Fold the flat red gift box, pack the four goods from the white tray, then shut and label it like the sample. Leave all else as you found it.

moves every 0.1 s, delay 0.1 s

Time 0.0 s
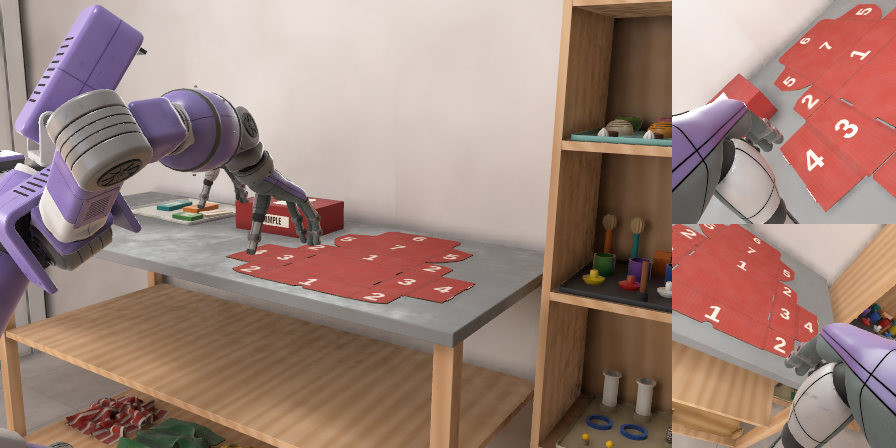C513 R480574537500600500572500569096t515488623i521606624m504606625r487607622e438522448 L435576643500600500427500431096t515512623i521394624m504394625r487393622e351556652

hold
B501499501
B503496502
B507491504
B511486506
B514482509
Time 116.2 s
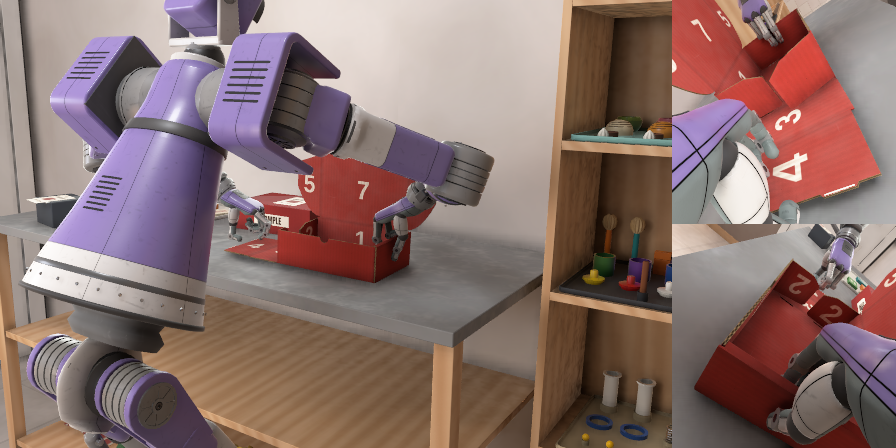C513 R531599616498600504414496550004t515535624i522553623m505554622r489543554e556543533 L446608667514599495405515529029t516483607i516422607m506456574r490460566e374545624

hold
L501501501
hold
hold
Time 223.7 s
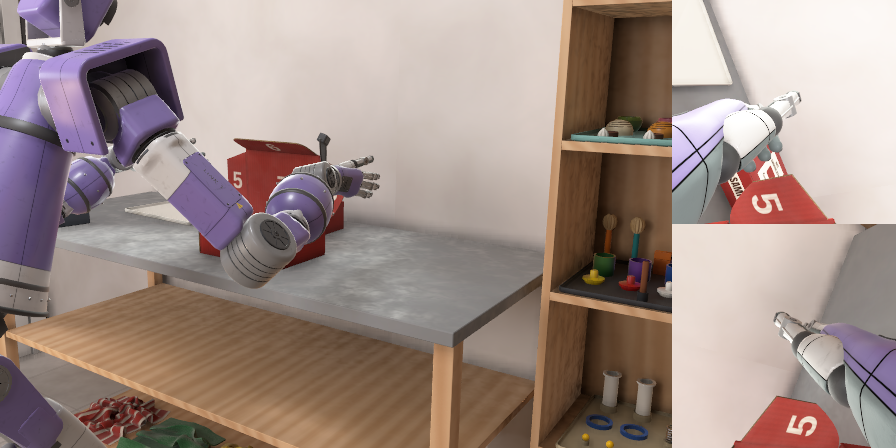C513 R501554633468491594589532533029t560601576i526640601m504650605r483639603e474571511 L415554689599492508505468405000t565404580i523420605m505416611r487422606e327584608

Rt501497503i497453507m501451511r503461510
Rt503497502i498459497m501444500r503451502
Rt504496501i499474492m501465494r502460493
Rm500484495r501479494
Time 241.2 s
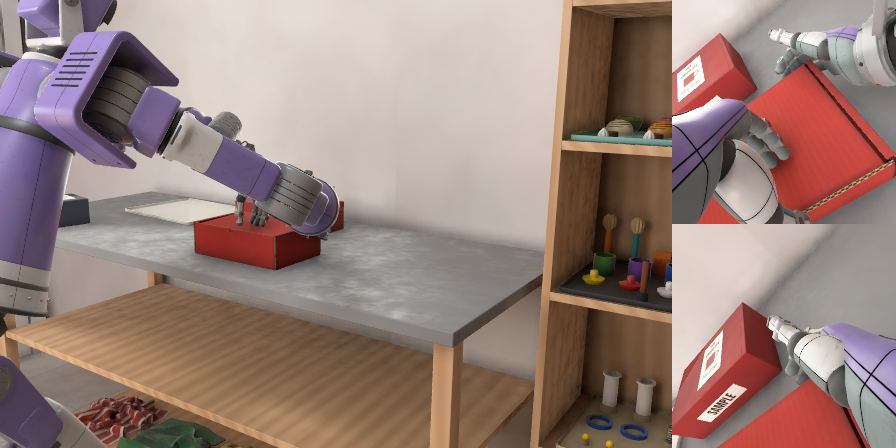C513 R476591663432525569573534559000t564596580i523580605m505584611r487578605e484554542 L451586638490598484447482417056t515488624i521418625m504418625r488417621e368537641

hold
R512490500500494494500r500500501 L486483504500500500500t500496500i500503500m500503500r500503500e488489509
R523479499499488489500 L473464509t500490500i500508500m500508500r500508500e475480515
R522469496500484486500 L461461515503499498500t500487500i500512500m500512500r500512500e463481516
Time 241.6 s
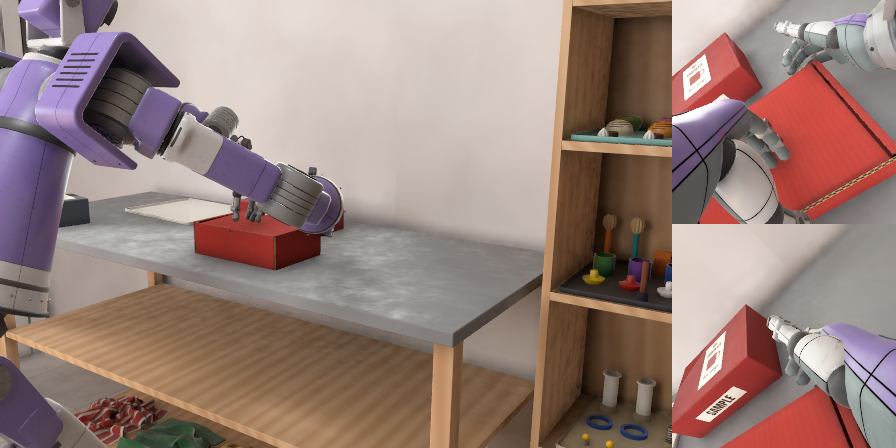C513 R480589663430529565571530563000t564596580i523580605m505584611r487578606e484554543 L447581640490598484447481417053t515487624i521419625m504419625r488419622e366535643

R517463493500480483500 L450470518507497497500t500488500i500512500m500512500r500512500e451486516
R516465490499478480500 L442481519511495496500t500490500i500512500m500512500r500512500e444493512
R515470487499478480500 L439489519513494494500t500495499i500504499m500501500r500506500e438497506
R514478484499478481500 L438494519514494494500t500501500i500501500m500501500r500502500e434497501
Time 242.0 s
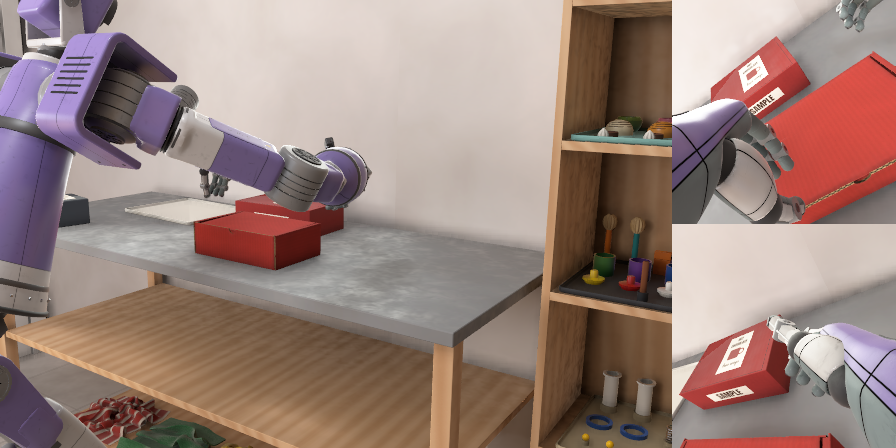C513 R487574658424549543555513583000t564596580i523580605m505584611r487578606e486547546 L425570647496600496451495413024t515473625i521434626m504434625r488433622e346529648

R514487481499478480500 L437497518515493494500t500498500i500502500m500502500r500502500e434498494
R513491479499478480500 L440497520515493494500t501489497i500507499m500505499e433496488
R514492477500478480500 L439497523515493493500t499500500i500501500m500501500r500501500
R512495477499478481500 L443498528515494494500t500499500i500501500m500501500
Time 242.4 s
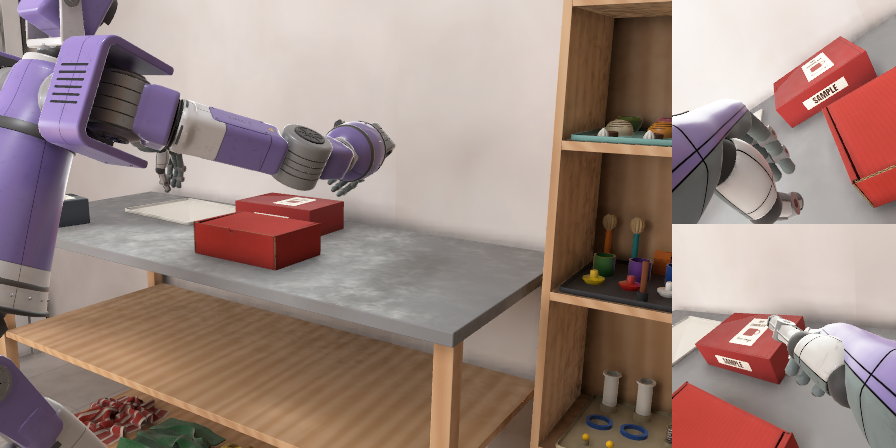C513 R494569649432571518526501596000t564596580i523580605m505584611r487578606e488539551 L398568656505598520461520410015t516467623i521438625m504436625r488436622e316528645

R512495477499478481500 L448498534514494494500t501488497i500507498m500504499
R512495477499478480500 L448498535513494494500t500500501i500500501m500501500
R513495476499478480500 L445498533514494494500t500492498i500505499m500503499r500501500
R512495475499478480500 L442498526514494494500t499508502i500495501m500498501
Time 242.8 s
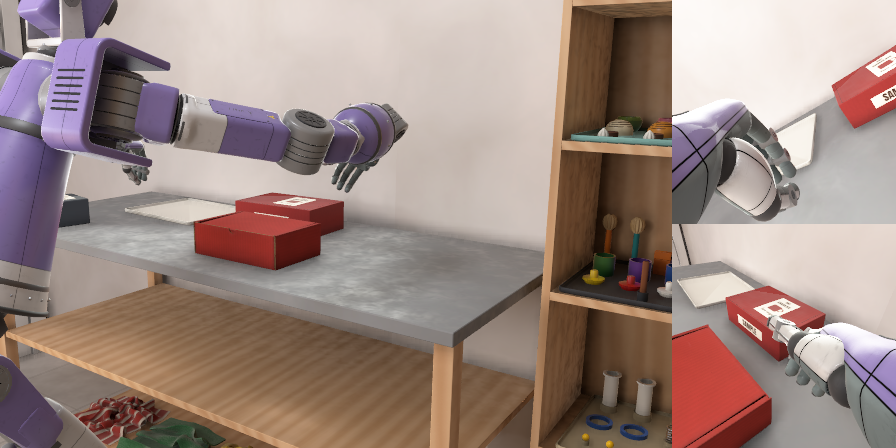C513 R500568638453588498493498600000t564596580i523580605m505584611r487578606e489532552 L374567671511591541472542414010t516464623i521440625m504438624r488436622e289524631

R512495475499478480500 L438499518513494495500m500499501
R511495475499478480500 L436499510510493496500i500496501
R511496475499478481500 L437499504507492498500e473476455
R511497474499478481500 L436500499506491499500
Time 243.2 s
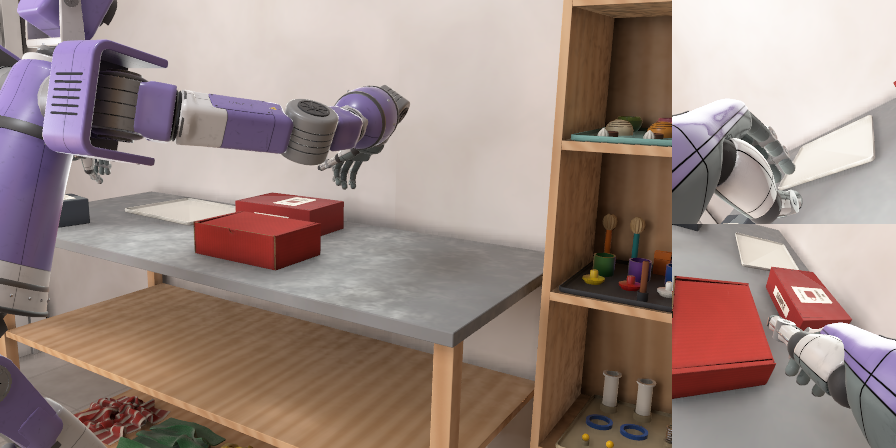C513 R507566627485598488461506592000t564596580i523580605m505584611r487578606e491527549 L347566677512582557483558420018t515469624i521437625m504437625r488437622e272513612

R510496475499479482500 L438500494505491499500
R508497482499485486500 L436500496505490500500
L437500501505490500500
L436501506504490500500
